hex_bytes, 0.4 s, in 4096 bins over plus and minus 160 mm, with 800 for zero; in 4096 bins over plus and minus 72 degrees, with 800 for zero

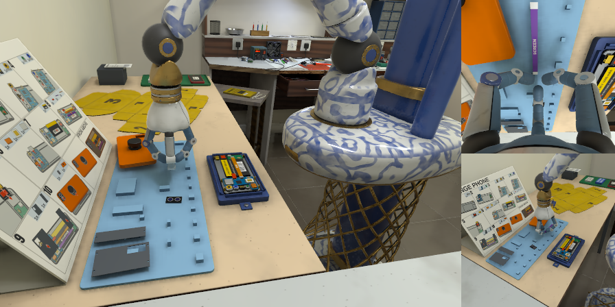R -118 329 555, 1 100 0, 95 -1 -32, 14, tips 0 -15 132, 13 8 132, -13 8 133. Base. Camera 360, 2 47 88, 100 -5 0

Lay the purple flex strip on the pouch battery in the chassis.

7F97E2862800800800E56800800800800800800800800800800800800
